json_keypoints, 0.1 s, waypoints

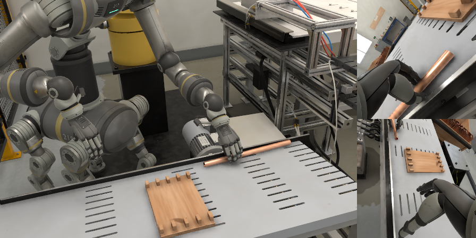R 380 -317 160, -28 0 -96, 96 0 -28, 81, tips 13 -10 103, 18 89 104, 3 90 105, -11 90 102, -24 88 86. L 725 -1 11, 19 1 -98, -70 70 -13, 26, tips 12 -19 105, 18 -57 105, 3 -58 106, -10 -59 102, -23 -60 92. Camera 1093 -914 749, -46 73 -50, 87 50 -6
{"right": {"points": [413.9, -316.7, 274.7, 331.9, -316.6, 173.7, 428.4, -316.4, 145.4], "thumb": [12.5, -10.4, 103.3], "index": [17.8, 89.0, 104.3], "middle": [3.3, 89.6, 105.3], "ring": [-10.6, 89.9, 102.2], "little": [-23.7, 87.8, 85.8]}, "left": {"points": [701.9, -3.0, 129.1, 708.8, 15.1, 8.4, 741.4, -17.5, 14.4], "thumb": [12.4, -18.8, 105.3], "index": [17.6, -57.4, 105.3], "middle": [3.1, -58.3, 105.6], "ring": [-10.4, -58.7, 101.9], "little": [-23.4, -60.0, 91.9]}}

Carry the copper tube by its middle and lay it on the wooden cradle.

{"right": {"points": [413.7, -315.8, 274.3, 331.9, -315.7, 173.1, 428.5, -315.5, 145.0]}, "left": {"points": [711.2, 5.7, 128.1, 718.2, 23.6, 7.5, 750.3, -8.5, 13.2], "thumb": [12.5, -20.0, 104.1], "index": [17.5, -57.2, 105.2], "middle": [3.2, -58.2, 105.3], "ring": [-10.4, -58.9, 101.4], "little": [-23.8, -60.3, 91.9]}}
